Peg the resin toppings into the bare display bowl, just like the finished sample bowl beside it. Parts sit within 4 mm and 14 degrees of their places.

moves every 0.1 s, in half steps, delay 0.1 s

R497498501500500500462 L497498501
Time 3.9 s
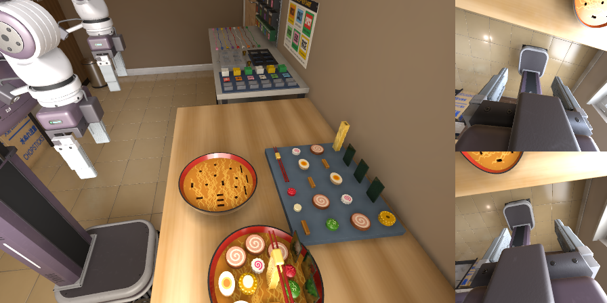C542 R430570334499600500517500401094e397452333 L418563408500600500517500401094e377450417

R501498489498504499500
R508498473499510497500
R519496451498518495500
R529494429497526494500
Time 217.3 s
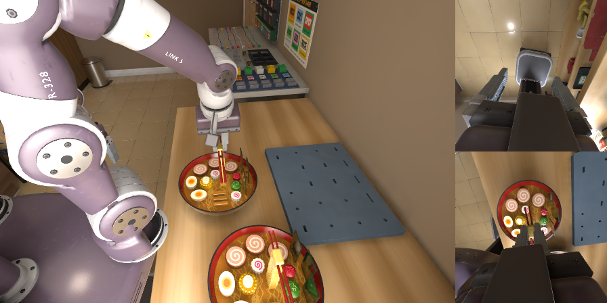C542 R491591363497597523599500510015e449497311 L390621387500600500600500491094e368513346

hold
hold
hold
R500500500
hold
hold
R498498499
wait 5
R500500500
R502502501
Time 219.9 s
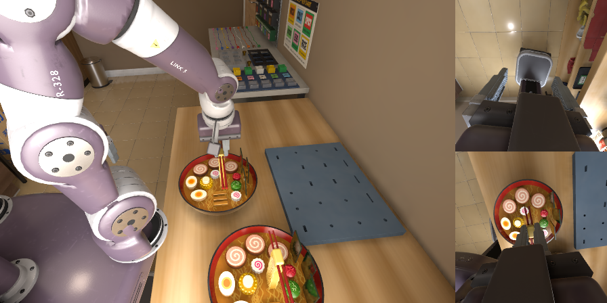C542 R492596363498597524599500510015e452497313 L390621387500600500600500491094e368513346

hold
R500498500
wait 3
R498500499500500500510
R498500499500500500507
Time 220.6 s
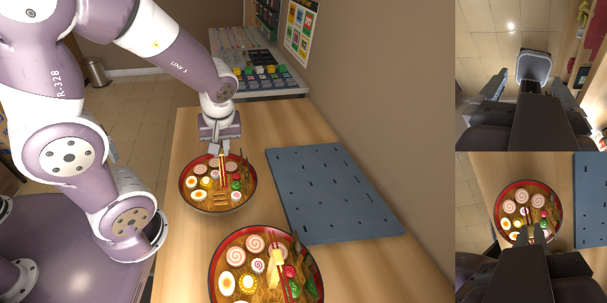C542 R492596363498597524599500510015e452497313 L390621387500600500600500491094e368513346

R498498499
R498490499
R498478499
R498460499
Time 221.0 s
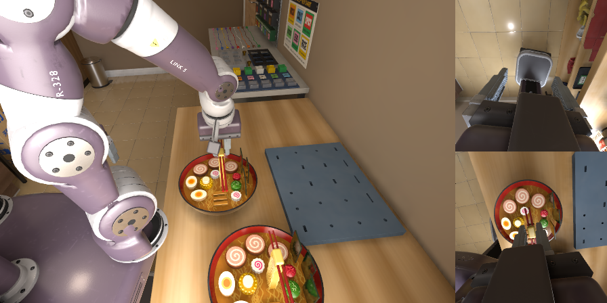C542 R492594363498597524599500510022e451497313 L390621387500600500600500491094e368513346

R498440499
R498432499
R498436499500500500538
R498454499
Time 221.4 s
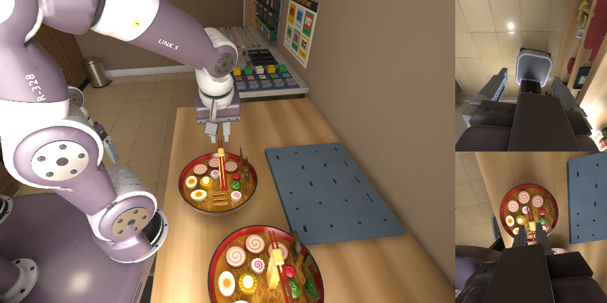C542 R491582363498597524599500510022e446497309 L390621387500600500600500491094e368513346

R498474499
R500488500
hold
hold
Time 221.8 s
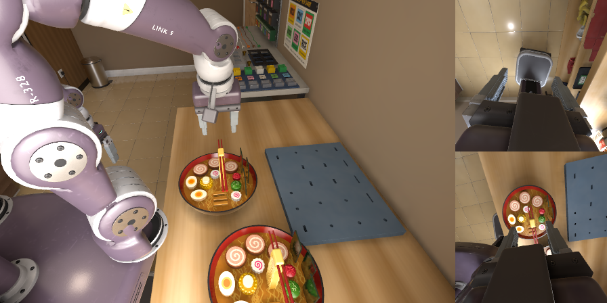C542 R492577363498597524599500510060e444497307 L390621387500600500600500491094e368513346

hold
hold
hold
R498498499
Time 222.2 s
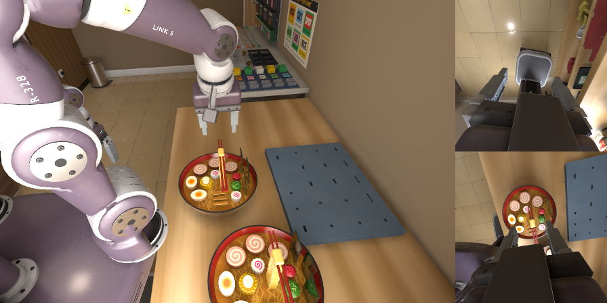C542 R492577363498597524599500510060e444497307 L390621387500600500600500491094e368513346

hold
hold
hold
hold
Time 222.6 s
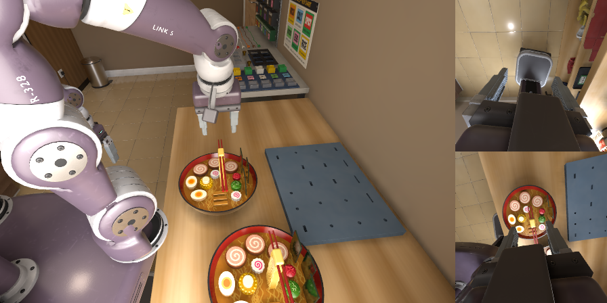C542 R492577363498597524599500510060e444497307 L390621387500600500600500491094e368513346

done
